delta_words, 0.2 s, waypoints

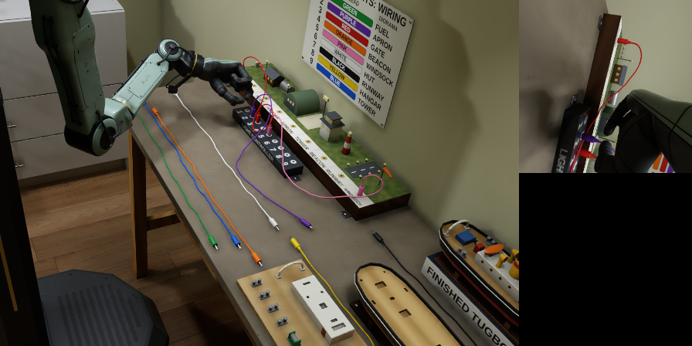R 53 839 1445, 74 45 -50, 57 -3 82, 4, tips 21 40 128, 24 71 131, 8 54 77, -13 52 69. Base. Camera 916, 6 60 79, 99 -10 0

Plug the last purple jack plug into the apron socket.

R up 19 near 22 tipaway 6 cw 11 tipleft 6 open 13t501493501i499509500m500500507r500499506 B500500500
